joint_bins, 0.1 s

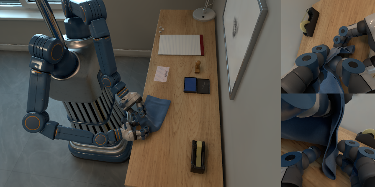R joints 104 110 69 95 -17 26 -46, 467 -321 833, 88 47 -7, 47 -85 24, 27, tips 0 -25 116, 15 24 117, -15 25 117. L joints -51 79 -5 95 31 -39 19, 455 -291 910, 69 -45 -57, -72 -31 -62, 0, tips 0 7 115, 17 -7 119, -17 -7 119. Torso joints 255. Camera 632 -872 1811, -17 60 -78, 98 17 -9

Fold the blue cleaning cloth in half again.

128 128 128 128 128 128 128 40 128 129 128 128 126 128 128 126 128 128 128 128 128 128 128 128 0 128 128 128 128 128 128 128 128 128 128
